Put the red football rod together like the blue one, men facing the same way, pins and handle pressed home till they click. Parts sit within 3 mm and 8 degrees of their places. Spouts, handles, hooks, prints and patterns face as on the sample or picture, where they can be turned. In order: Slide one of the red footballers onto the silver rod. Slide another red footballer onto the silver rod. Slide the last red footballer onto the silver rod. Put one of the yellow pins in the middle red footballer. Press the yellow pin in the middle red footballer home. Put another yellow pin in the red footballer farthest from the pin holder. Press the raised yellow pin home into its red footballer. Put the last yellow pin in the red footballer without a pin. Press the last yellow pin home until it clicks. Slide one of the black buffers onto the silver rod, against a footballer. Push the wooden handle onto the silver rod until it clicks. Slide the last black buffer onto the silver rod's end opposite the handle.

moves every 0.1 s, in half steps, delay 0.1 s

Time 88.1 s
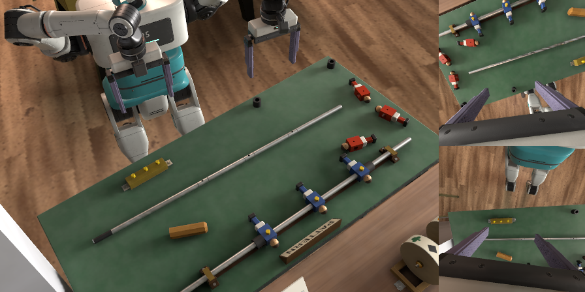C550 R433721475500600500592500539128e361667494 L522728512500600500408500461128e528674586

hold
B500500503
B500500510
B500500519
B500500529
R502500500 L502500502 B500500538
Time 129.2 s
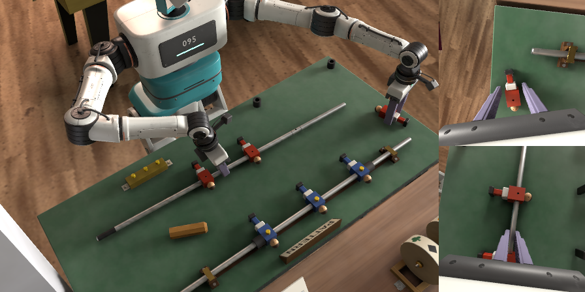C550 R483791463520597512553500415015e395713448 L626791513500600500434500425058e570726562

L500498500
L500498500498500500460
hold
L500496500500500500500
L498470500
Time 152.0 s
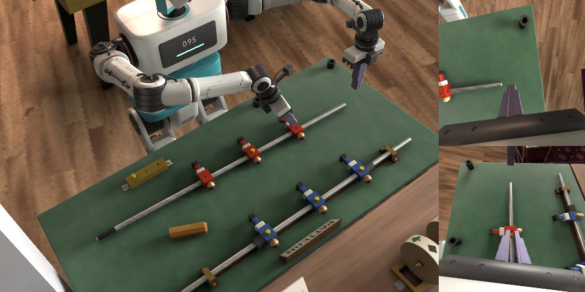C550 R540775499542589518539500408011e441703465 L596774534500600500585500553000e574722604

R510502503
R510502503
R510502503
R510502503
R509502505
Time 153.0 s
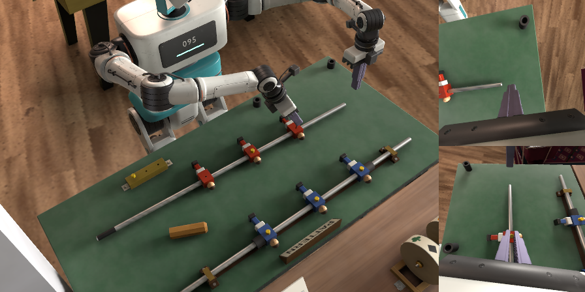C550 R544777501543589518539500408011e444705467 L596774534500600500585500553000e574722604

R502510500
R500510500
R500510500
R500512500
R500514500
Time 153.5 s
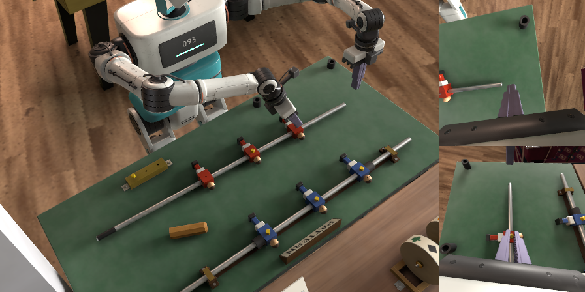C550 R544779501543589518539500408011e445706467 L596774534500600500585500553000e574722604

R500514500
R500514500
hold
hold
R500506500
R500500500500500502511
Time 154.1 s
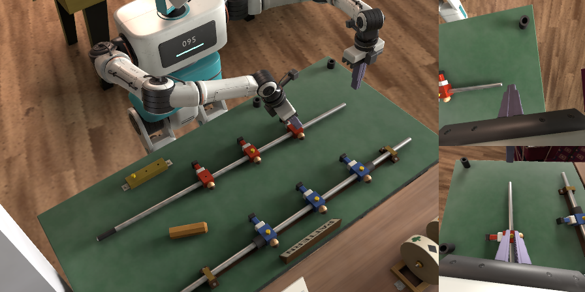C550 R544781501543588518539500408011e445707467 L596774534500600500585500553000e574722604

hold
hold
hold
hold
hold
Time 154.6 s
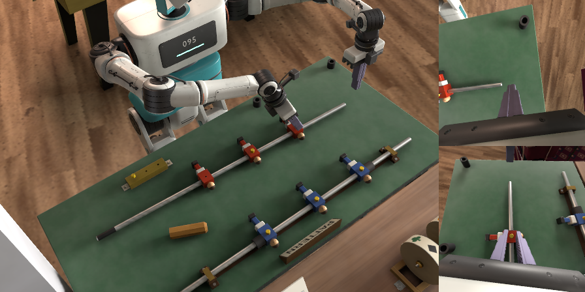C550 R544781501542589518539500408022e445707467 L596774534500600500585500553000e574722604

R500498500 L496500497
R500486500 L478500485
R498472500500500500510 L452500471
R481466493498506502500 L426500455
R458468484497514504500 L407500442e504498458
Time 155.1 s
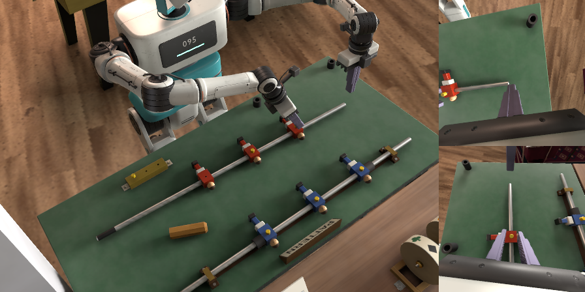C550 R543776501542589517537500407032e443703467 L586774528500600500585500553000e575723600

R423482471499524508500 L398502437e504496448
R395496460499532510500 L398502437e501496436
R381502456498536512500 L398500437e499500427
R377502458498536514500 L398500437e494498420
R375502457500536516500e418452492 L400502439e489496422
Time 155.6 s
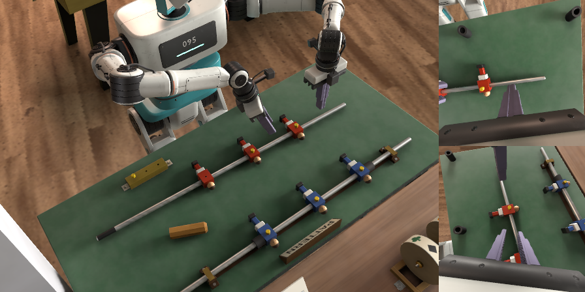C550 R515774490537593503508500400032e423689461 L558774510500600500585499553000e575722581

R375502455500538516500 L407504444
R375502457500538514500 L437518462
R373504457502538514500 L468530481
R375502457504538515500e405488500 L489522492
R375502459504538515500e404492504 L496508497
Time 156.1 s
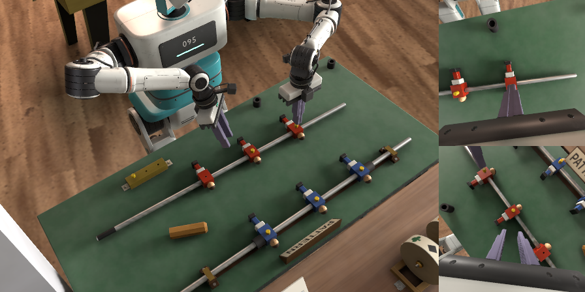C550 R483774479526596494476500403032e403683459 L543778501500600500585500553000e572723569

R375502459506538515500e400502508
R375502459506536515500
R374502461506536515500e388542508
R374502461508538513500e384570507
R373502459508538513500e384580517
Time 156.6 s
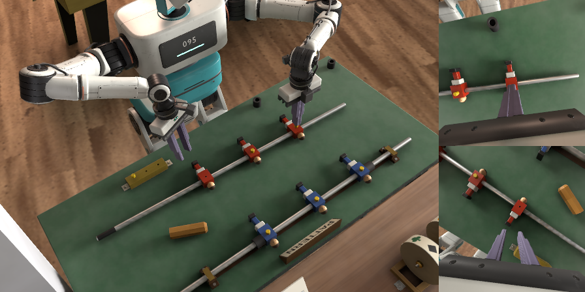C550 R449774469512599492443501418032e372687461 L543779501500600500585500553000e572723569

R375502459508538513500e391590528
R376504462508536511500e403588542
R384508463508534511500
R413516473507526509500
R446522484505516507500
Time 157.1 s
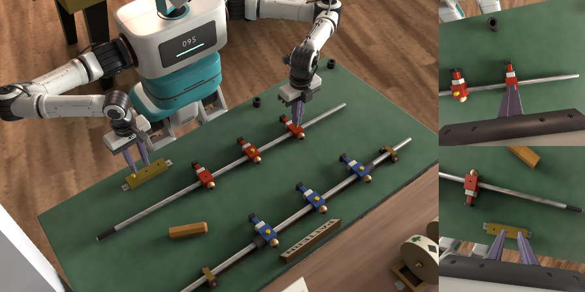C550 R417776459503600499419501441032e342711471 L543779501500600500585500553000e572723569

R473514492
R490504497499502504500
hold
hold
R500514500 L500506500
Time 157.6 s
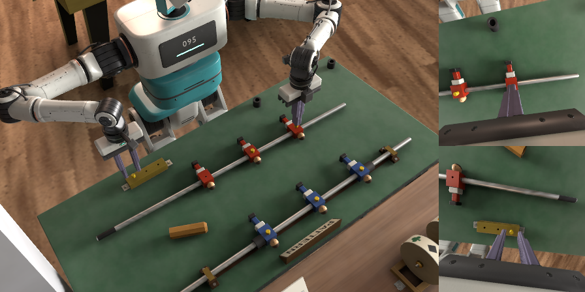C550 R412778457500600500416500445032e339716474 L543779501500600500585500553000e572723569

R500526502 L500514500
R499528504 L502518500
R500524502 L502518500
R500514500 L500524500
L500528500
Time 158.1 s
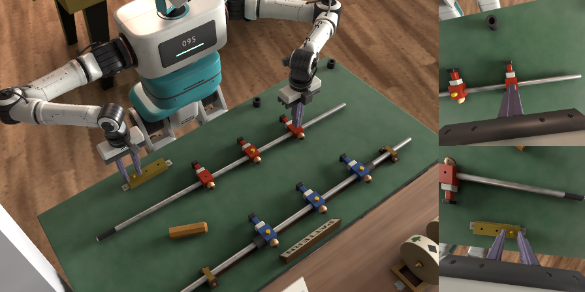C550 R411784458500600500416500445032e338717474 L543781501500600500585500553000e572724569

L500526500
R500500500500500500468 L500528500
hold
hold
hold
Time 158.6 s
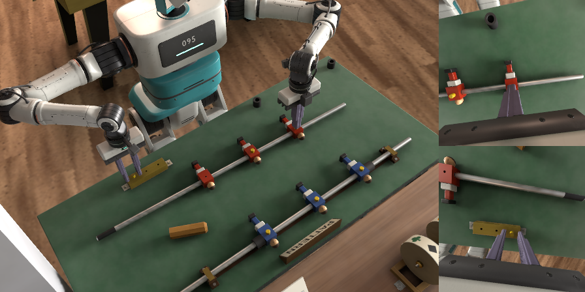C550 R411784458500600500416500445032e338717474 L543783501500600499585500553000e572725569

hold
hold
R502498498 L500526500
R503484496 L500506500
R503468496 L500482500
R502462498 L500462500
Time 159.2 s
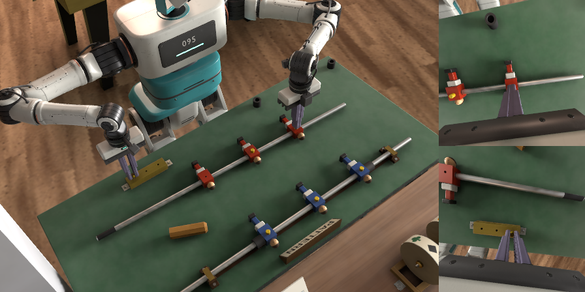C550 R411783458500600500416500445011e338717474 L543783501500600500585500553000e572725569

R502462500 L500454502
R508456501 L500472500
R522450499
R561466497
R604488495
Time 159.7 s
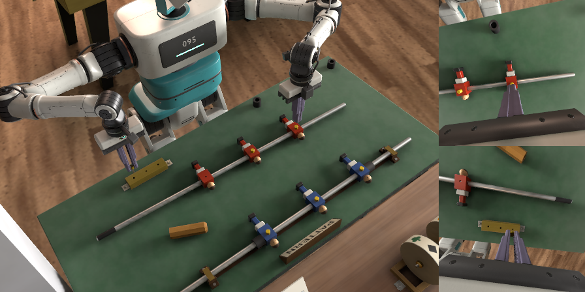C550 R414771458500600500416500445011e341712472 L543775501500600500585500553000e572722568

R624500494
R626502494
R626502496
R626504496e619466471
R618508495e614476482
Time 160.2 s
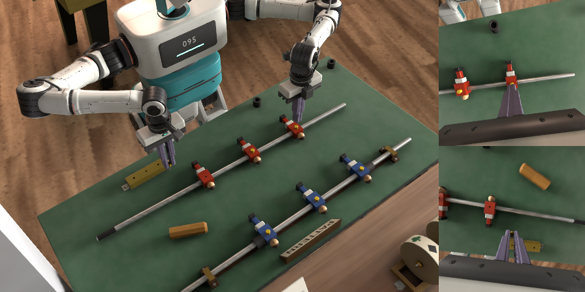C550 R449769456499600500416499445011e379693456 L543775501500600500585500553000e572722568

R602512495e597490488
R565526495
R529536496
R507526497
hold
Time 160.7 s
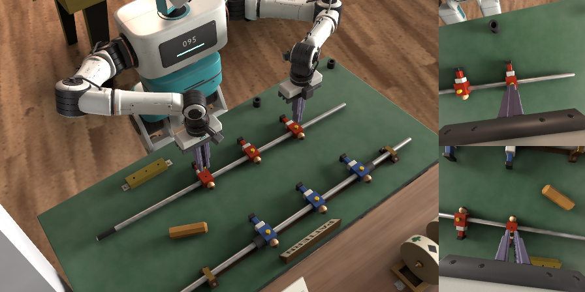C550 R468775456499600500416499445011e395693454 L543775501500600500585500553000e572722568

hold
R500500500
R500502500
R500506500
R502510498
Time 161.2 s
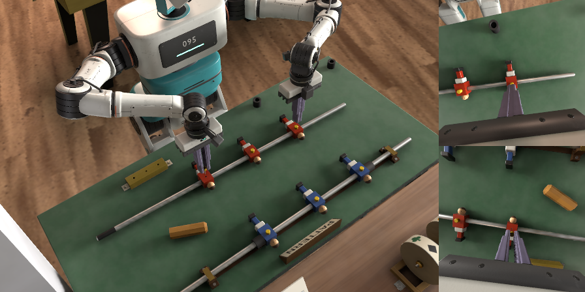C550 R468776456500600500416500445011e394694453 L543775501500600500585500553000e572722568

R502510498
R500510500
R500510500
R500510500
R500510500
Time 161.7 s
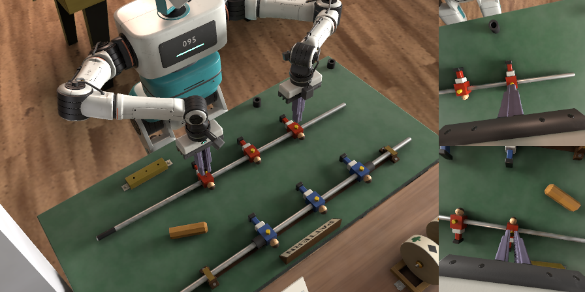C550 R468779455500600500416500445011e395695453 L543775501500600500585500553000e572722568

R500510500
R498512500
R500510500
R500510500
R498512502
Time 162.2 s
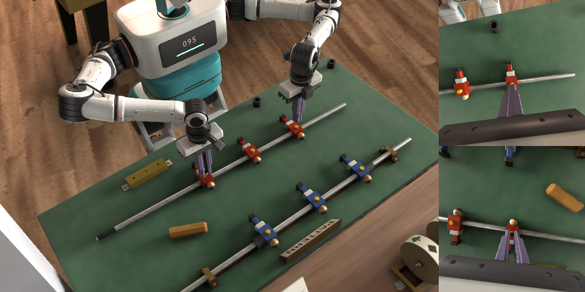C550 R469781455500600499416500445011e395696453 L543775501500600500585500553000e572722568

R498512502
R498512502
R498510500
R498510500 L500500500
hold
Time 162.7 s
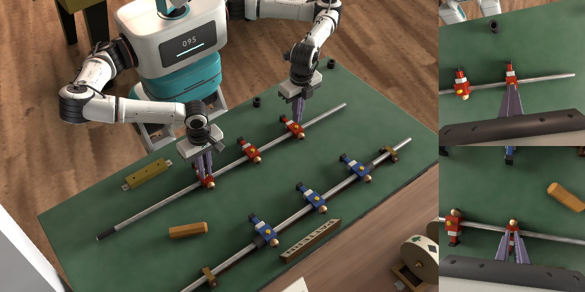C550 R469783455500600499416500445011e396697452 L543775501500600500585500553000e572722568

hold
hold
R498502502
R498500502502500500511
R498498500
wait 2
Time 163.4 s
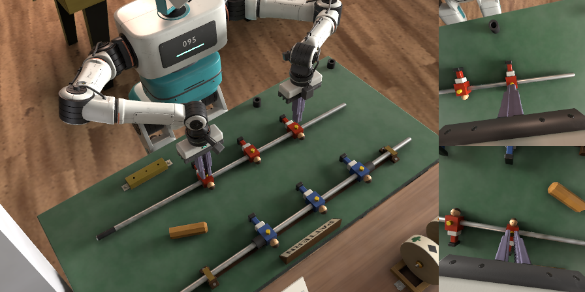C550 R468783455500600500416500445011e395697452 L543775501500600500585500553000e572722568

hold
hold
R502498500
R502486500
R500476500
R500480500
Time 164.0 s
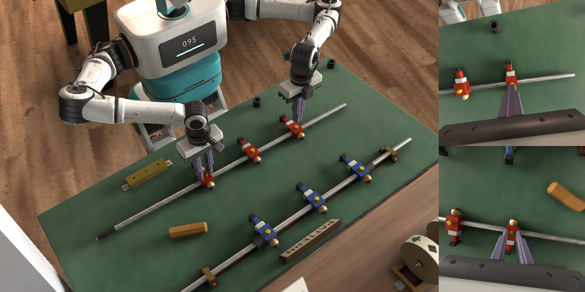C550 R468782455500600500416500445022e395697452 L543775501500600500585500553000e572722568

R500488498
hold
hold
R500500500500502500478
hold
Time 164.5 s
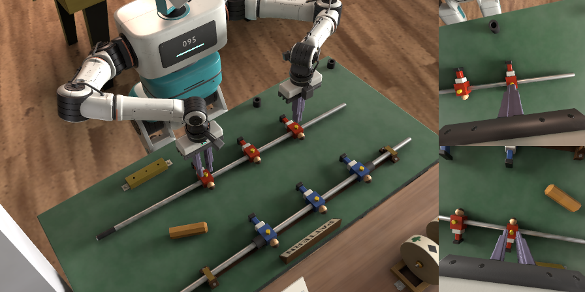C550 R468779455500600500416500445022e395696453 L543775501500600500585500553000e572722568

hold
hold
hold
hold
hold
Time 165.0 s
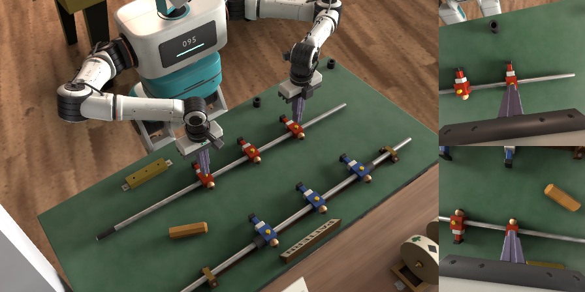C550 R468779455500600500416500446000e395696453 L543775501500600500585500553000e572722568

R500508500
R500514500
R500518500
R500518500
R500518500
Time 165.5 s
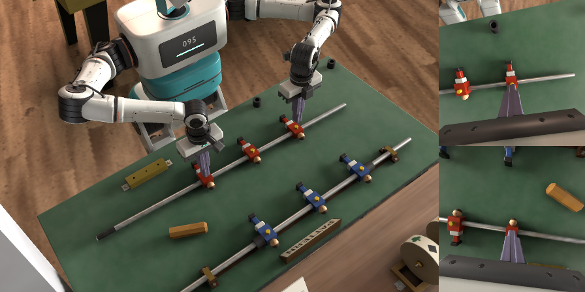C550 R469781455500600500416500446000e395697452 L543775501500600500585500553000e572722568

R500522500
R500522500
R500528500
hold
R498526500
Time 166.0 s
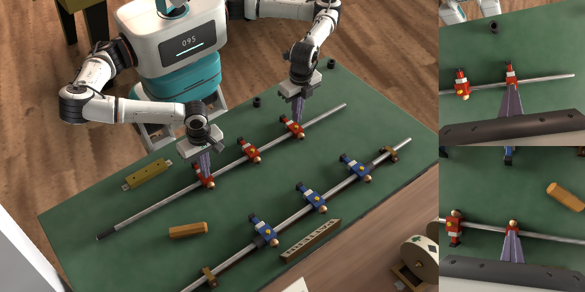C550 R469783455501600499416500446000e396697452 L543775501500600500585500553000e572722568

R498510500e502496502
R498494500
R500478500
R502466500
R500478500
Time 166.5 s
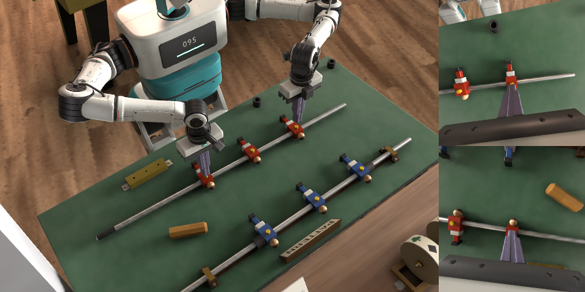C550 R469779455500600500416500446000e395696453 L543775501500600500585500553000e572722569

hold
hold
hold
R513500522493486495540
R528500546483472489540
R544498569477458480540
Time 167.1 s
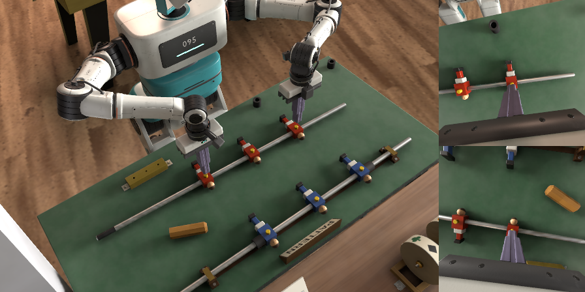C550 R470778457502600498418500442000e395694453 L543775501500600500585500553000e572722568

R556498587475448474540 L498500500500498500540
R560498598476444470520 L483500489502484500500
R564496602479442467500e531486509 L465500479504468503500e489492466
R564496604483442463500e532494505 L444500468505450505500e481492451
R565494607488442460500e531512498 L431502462507436509500e474498440
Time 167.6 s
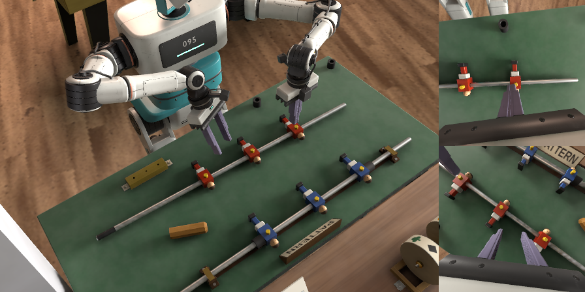C550 R486777484536592483460499408052e404689456 L538775497498600502574500567019e569721561

R565494611494442459500e530532490 L424502456507432509500e472500441
R562494612498442459500e531550484 L422502454504430511500
R560492614500442458500e529568480 L422500452503428510500
R560494616504442458500e529584480 L422500452502428512500
R556498613510444461500e520610477 L422500450500428512500
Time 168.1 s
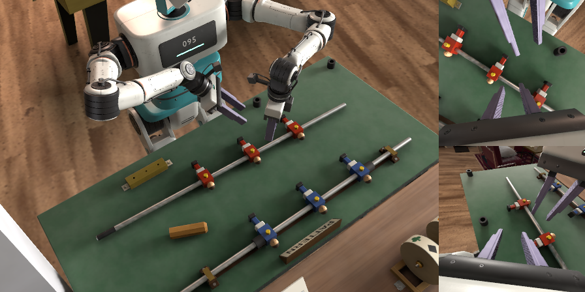C550 R503775516571570510515500401052e414703452 L516775485487599502517500599040e561722546

R550504602513448466500e513634484 L422502450498428512500
R534514570510464475500 L424506451498430512500
R519524537506480485500e494592497 L432512454497436510500
R510520514503492492500 L452522467497454508500
L472528482497474506500
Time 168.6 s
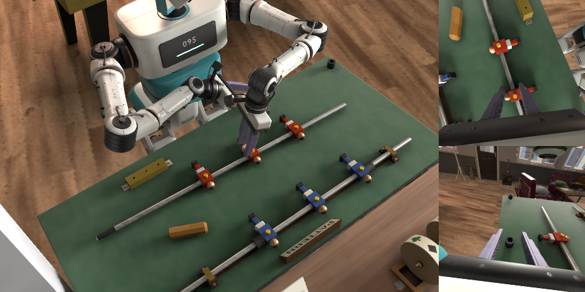C550 R513778536576551541548500412052e416729450 L496777472479597490455500589040e554724538

R502504498500500500500 L489518492498488502500
hold
L500500500
hold
hold
hold
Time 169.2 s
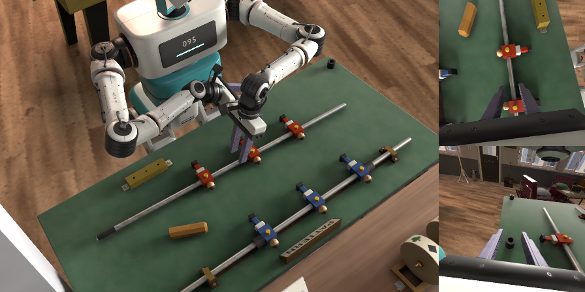C550 R513779536576550541548500412052e416730450 L494781470479597487447500585040e554725537

R500524500e493538503 L500524502
R500548500e485574508 L500546502500502500500
R500548498e478576509 L500548500
R500536498500500500460e480558509 L500538500500500500460
R500522500500500500460e489532506 L500520500
